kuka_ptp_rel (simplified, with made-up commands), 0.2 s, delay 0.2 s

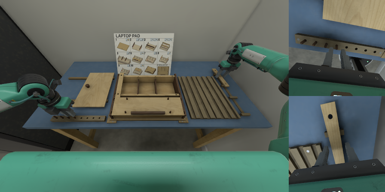R joints 93 48 -111 43 -74 79 -8, 715 -594 14, 0 0 -100, 3 -100 0, 46. L joints 88 88 -92 136 -93 87 48, 367 387 51, 0 0 -100, 0 -100 0, 21. Torso joints 586. Base. Head 0 52. Camera 130 0 506, 62 0 -79, 0 -100 0

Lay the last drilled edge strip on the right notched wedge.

R: PTP_REL {A1 -0.06, A2 -0.17, A3 0.04, A4 -0.29, A5 0.04, A6 0.06, A7 -0.12}
R: GRIP(0.0)
